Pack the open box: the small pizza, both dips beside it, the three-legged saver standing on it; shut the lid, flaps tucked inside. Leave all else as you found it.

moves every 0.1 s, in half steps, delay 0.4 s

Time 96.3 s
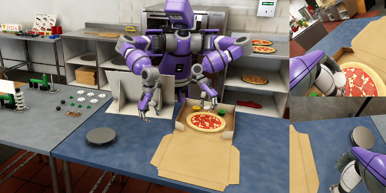C524 R512654538549586512420550468040t515519624i523574626m506575625r490540566e474577604 L591660577492599492423499563032t515480625i524431625m506433625r490459560e641579608

L500530500
L500524500
L500518500
L500510500
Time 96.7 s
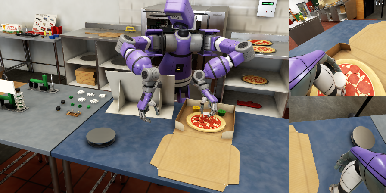C524 R512654538549586512420550468040t515519624i523574626m506575625r490540566e474577604 L591670577482597483423497563032t515480625i524431625m506433625r490459560e644586609

hold
hold
Lt500495499i500503500m500501500r500500501
hold
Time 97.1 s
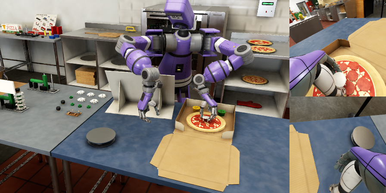C524 R512654538549586512420550468040t515519624i523574626m506575625r490540566e474577604 L591675577482597482423497563032t515480625i524431625m506433625r490459560e643590609

Lt500502500i500496501m500497500r500500502
Lt500511501i500487501m500488501r500501504
Lt500516500i500481500m500483500r500501505
Lt500513500m500486500
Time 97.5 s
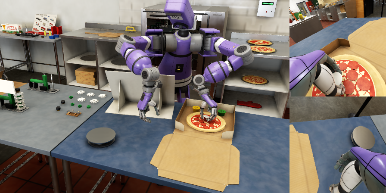C524 R512654538549586512420550468040t515519624i523574626m506575625r490540566e474577604 L591676577482597482423497563026t515475624i523435625m506434625r490459560e643590609

hold
Lm500498500
hold
hold
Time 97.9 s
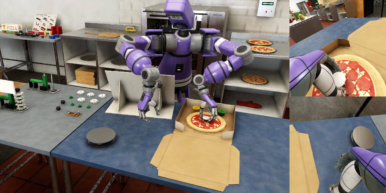C524 R512654538549586512420550468040t515519624i523574626m506575625r490540566e474577604 L591676577482597482423497563046t515483625i524423626m507423626r490460564e643590609

hold
Rt500498500i500502500m500502500 L500472500
L500442500
R500494508501496498500 L501426496498502499500
R500490516502490499500 L503422490498504501500
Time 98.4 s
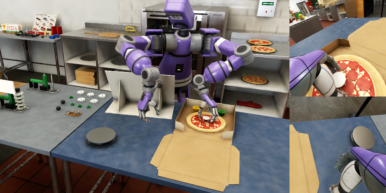C524 R512654538549586512420550468040t515519624i523574626m506575625r490540566e474577604 L591676577482597482423497563060t515491624i524416625m507416625r490460566e643590609

R498478532505482497500 L503418480495508503500
R497466549506472493500 L504418468493512504500e527444524
R497454567509462490500 L507420456490516506500
R495444581512452487500 L510422447486520507500
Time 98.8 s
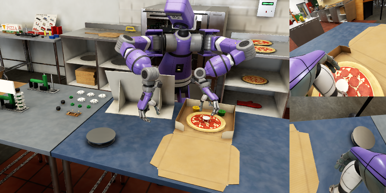C524 R512653540549586514421551466044t515517624i524576626m506576626r490540566e473577605 L591663576482597482423498564060t515491624i524416625m507416625r490460566e645584610

R498438586514448487500 L510428439485522509500
R498436586516446488500e464482544 L512428433483524510500
R499438581517444490500 L513428427482526512500
R501440573519442491500 L514428423482528512500
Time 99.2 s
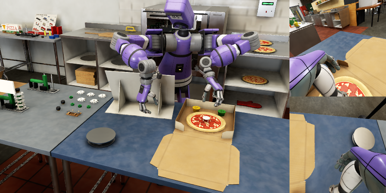C524 R511644552549582530434557451044t515517624i524576626m506577626r490540566e465574611 L592645568476594478430499572060t515491624i524416625m507416625r490460566e652572615

R505442561519444492500 L515432421484530514500
R505442553520444495500 L516434417483530516500e518494519
R506444547519444497500 L516434415483530518500
R508446541519446499500 L514440417485530519500
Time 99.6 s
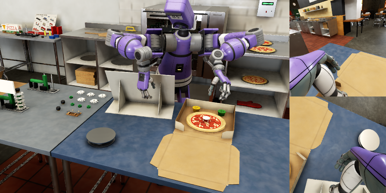C524 R510630572537574556462567436044t515517624i524576626m506577626r490540566e457571621 L594629553464589472445504584060t515491624i524416625m507416625r490460566e660568623

R507452535518448501500 L514450423487528517500
R507458527518454501500e528476480 L513456429488524515500
R507468520515466500500 L509468444489518511500
R503482511506482500500 L506482470
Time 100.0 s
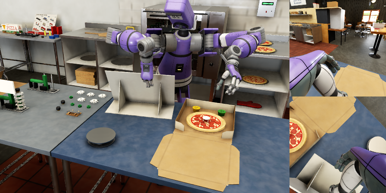C524 R510618584511564576492577436044t515517624i524576626m506577626r490540566e457568621 L597614535447580472465509593060t515491624i524416625m507416625r490460566e664567627

R501496502502496501500 L502498494497502503500
hold
hold
B501501500
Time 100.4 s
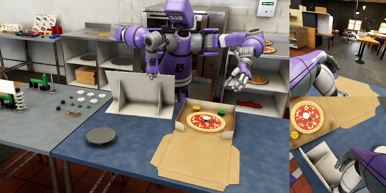C524 R511609590487556582510583445044t515517624i524576626m506577626r490540566e462564618 L599605522436573476480514597060t515491624i524416625m507416625r490460566e661569623

B503504498
B506508495
B510512492
B514517489
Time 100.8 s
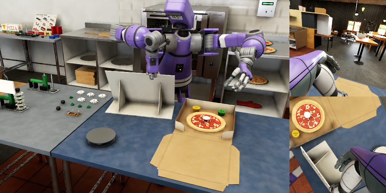C524 R511609590486555582510583446044t515517624i524576626m506577626r490540566e463564617 L599605521435572475480515597060t515491624i524416625m507416625r490460566e661570623

B518521487
B521524484
B523527482
B525530480
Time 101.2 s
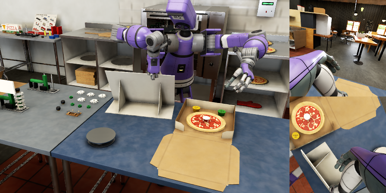C524 R513609588488555582509583446044t515517624i524576626m506577626r490540566e465564616 L600605518435572476482515597060t515491624i524416625m507416625r490460566e664570619

B528533479
B529534478
L501500498 B531535477
B531536477
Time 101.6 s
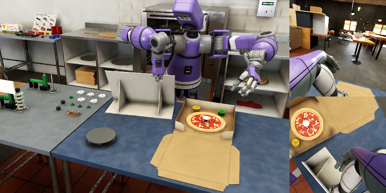C524 R520609582492555583506583445044t515517624i524576626m506577626r490540566e473564613 L603605508434572480486515598060t515491624i524416625m507416625r490460566e671570607

B531536477
B531536476
B531536476
B530535477
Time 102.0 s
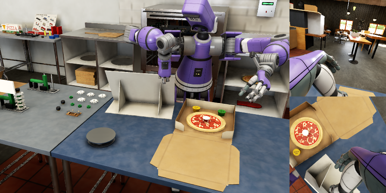C524 R529609574498555583502583445044t515517624i524576626m506577626r490540566e484564608 L607605493432572485493515599060t515491624i524416625m507416625r490460566e681570588

B528533479
B525530481
R497500503 B523527483
B521525484
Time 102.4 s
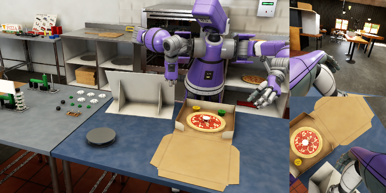C524 R538609564504555583498583445044t515517624i524576626m506577626r490540566e495564601 L610605479431572489500515599060t515491624i524416625m507416625r490460566e691570568

B518521486
B515517489
B511513492
B507509494
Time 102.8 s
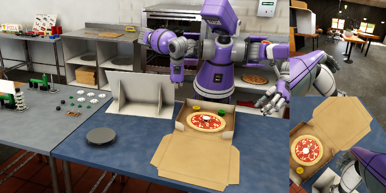C524 R544609556508555583495583445044t515517624i524576626m506577626r490540566e504564595 L612604466431572493506515599060t515491624i524416625m507416625r490460566e698570550

B503505497
hold
hold
hold
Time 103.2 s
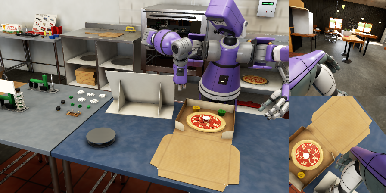C524 R547609551511555583493583445044t515517624i524576626m506577626r490540566e509564591 L612605460431572496509515598060t515491624i524416625m507416625r490460566e701570539

hold
hold
hold
hold
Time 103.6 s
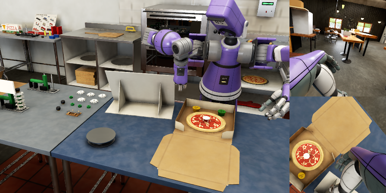C524 R548609551511555583493583445044t515517624i524576626m506577626r490540566e510564591 L612605459431572496510515598060t515491624i524416625m507416625r490460566e702570538

hold
L495498503503500505500
L481494509507500514500
L466486518514500526500
L450478524523500539500e495508497
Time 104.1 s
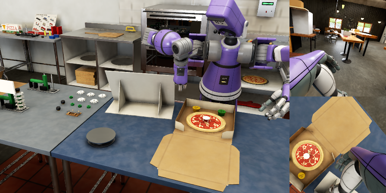C524 R548609551511555583493583445044t515517624i524576626m506577626r490540566e510564591 L612605459431572496510515598060t515491624i524416625m507416625r490460566e702570538

L440468532530498551500
L435456536539496562500
L434444538551496573500
L439436536561496582500
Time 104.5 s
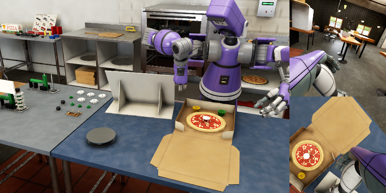C524 R548609551511555583493583445044t515517624i524576626m506577626r490540566e510564591 L607602462421561501508508599060t515491624i524416625m507416625r490460566e701571537

L449430530569494591500
L467430516580492596500
L485436502589492600500
L503454488597490602500
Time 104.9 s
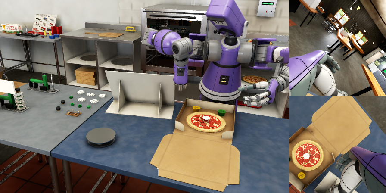C524 R548609551511555583493583445044t515517624i524576626m506577626r490540566e510564591 L591589470401513511508479597060t515491624i524416625m507416625r490460566e699575536

L519478476607488605500
L531512467613486606500
L538548467617482605500e483550495
L540582475618478600500e484542498
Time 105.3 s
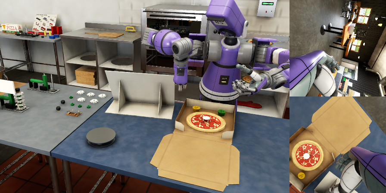C524 R548609551511555583493583445044t515517624i524576626m506577626r490540566e510564591 L586572472419442489535439571060t515491624i524416625m507416625r490460566e696580533

L535610495618474593500e484542498
L526634517618468587500e484546500
L521646545618462579500e483546502
L517640571611460566500e486542505
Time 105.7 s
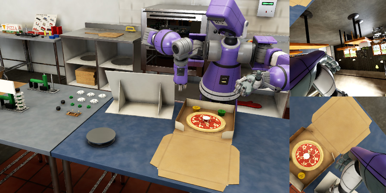C524 R548609551511555583493583445044t515517624i524576626m506577626r490540566e510564591 L596577462481439423581446523060t515491624i524416625m507416625r490460566e693591532

L512638596607458555500e486544507
L511622615603456542500e486542507
L511598621592458528500e488536507
L510576625584462518500e490534508
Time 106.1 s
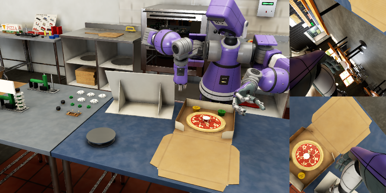C524 R548609551511555583493583445044t515517624i524576626m506577626r490540566e510564591 L603610468519523405598490518060t515491624i524416625m507416625r490460566e689601532

L515558622576464510500e490532508
L519542615565468503500e492530508
L518524598554474498500
L519516586547478494500
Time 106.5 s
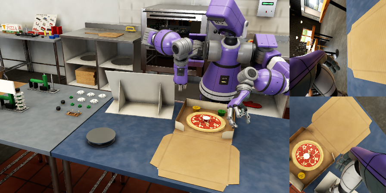C524 R548609551511555583493583445044t515517624i524576626m506577626r490540566e510564591 L606637495527585455589496545060t515491624i524416625m507416625r490460566e687610534

L516508564535484493500
L512504547524490494500
L509502529516494496500
L505502514
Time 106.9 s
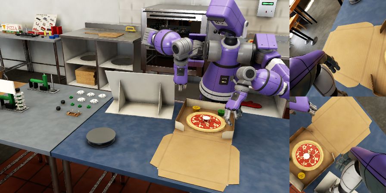C524 R548609551511555583493583445044t515517624i524576626m506577626r490540566e510564591 L610646521529595505578473557060t515491624i524416625m507416625r490460566e685617536

L501500504502498499500
hold
hold
R499552502 L501514498t500497500i500502500m500502500e508496500
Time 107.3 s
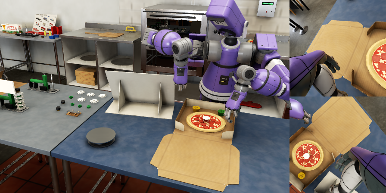C524 R548609551511555583493583445044t515517624i524576626m506577626r490540566e510564591 L612647532532592523572461557060t515491624i524416625m507416625r490460566e685620537

R501604504 L501526498t500494500i500505500m500505500e515492500
R499622504 L501532498i500505500m500505500e512498501
R499620504 L500532500t500495500i500505500m500505500
R500624506500502500500 L499534502i500501500m500502500
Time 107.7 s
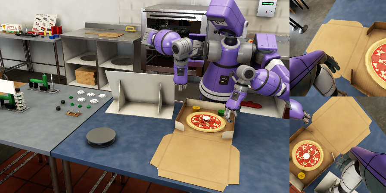C524 R548610551511555582493583445044t515517624i524576626m506577625r490540566e510564591 L612647532532592524572460557060t515491624i524416625m507416625r490460566e684620537

R501620504e499542487 L500532500t500493499i500503500m500503499r500500497
R501610504e501538488 L500538500t499500500i500501500m500501500r501500500
R501596504e503536488 L502546501500502500500t500496500i500503500m500503500r501500500
R501584504e506534487 L501556502t500502500i501500500m500500501r500500502
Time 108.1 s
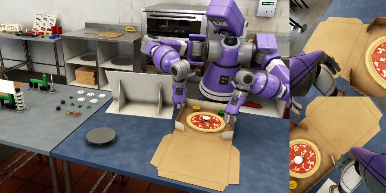C524 R548637552511554583493584446044t515517624i524576626m506577625r490540566e508573590 L613654532532592524572460557048t515484624i524422625m506422625r490460566e687620537

R503566503e505526489 L499556504t500502500i500499500m500499500
R510544511 L498542514500504500500i500499500m500499500
R516516517 L498518522498510501500
R521504524 L499504529498514501500
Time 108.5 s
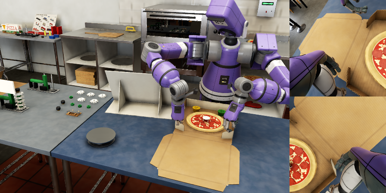C524 R548660553512554583493584446044t515517624i524576626m506577625r490540566e509583586 L613663532532592524572460557042t515481624i524424625m506424625r491460565e688624539

R520502526498498499500 L501502529500518500500
R518500525 L503500530501522498500
R516500527500498500500 L507500529501526498500
R509500527500496500500 L513500528500528500500
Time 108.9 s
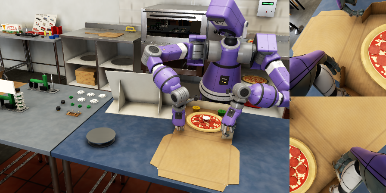C524 R551668556512555583493584446044t515517624i524576626m506577625r490540566e510587585 L612670535533592521575461553045t515483624i524423625m506423625r490460566e689628542

R505498528 L520500526500530500500
R503498528500498500500 L525500523501530498500
R499500529500496500500 L528500518501530498500
R492500529e491496520 L530500512500528500500
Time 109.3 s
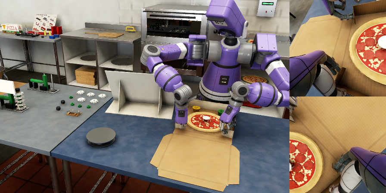C524 R555668561510555583494583445044t515517624i523576626m506577625r490540566e508587587 L614671541537592515583460539045t515483624i524423625m506423625r490460566e689628542

R487500527502498501500e491494520 L530500506500526500500
R486500523502498501500 L526500503501520498500
R487500519 L520500501501512498500
R491500512 L512498501500506500500
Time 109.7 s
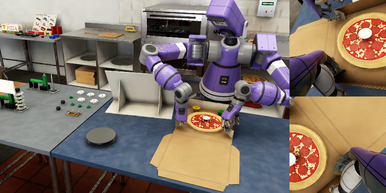C524 R554668568508556583495583444045t515517624i523576626m506577626r490540566e506587591 L619671546540591506589460519045t515483624i524423625m506423625r490460566e694627543

R495500505
R502492494 L497492497501492498500m499506499
R508482486m498498499 L485482496501486498500m499508499
R514474477500502500500m499497499 L476474496500482500500m499508499
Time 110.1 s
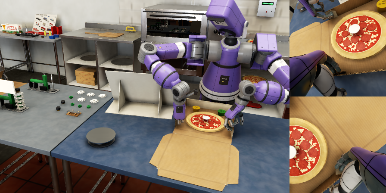C524 R552668572507555583496583445045t515517624i523576626m507578625r490540566e504586595 L624670546540591501591460508047t515483624i524423625m507420626r490460566e700625544

R519466474 L472466495500482500500
R526454474494494500500m500499500 L475450483498486506500
R536448474487484501500m500501500 L481436470495494511500m500499500
R558462476478472498500e521472466 L492440452491508518500m500497500
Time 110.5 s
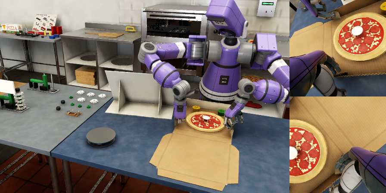C524 R553666571507555583496583445045t515517624i523576626m506577625r490540566e504585595 L623668546541591502591459511046t515483624i524423625m506422625r490460566e698625544

R578482479470462496500e528476456 L500456438487520526500
R586492479467456493500 L506474431486526529500
R584498481467454491500 L505488433488526530500
R583500483468454487500 L504496431489526532500
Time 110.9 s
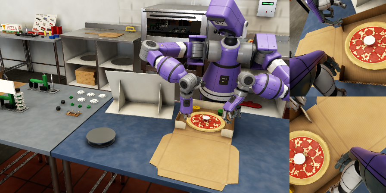C524 R560655564501561579501579439044t515517624i523576626m506576625r490540566e507581590 L617656541535594503592466520044t515483624i524423625m506426625r490460566e694621540

R581500482469456486500 L504504431489526532500
R581502482470454482500e528502466 L504510429489526532500
R581504482470454480500e525506469 L504518429489526532500
R579506482473456476500e524516473 L505528427491526533500
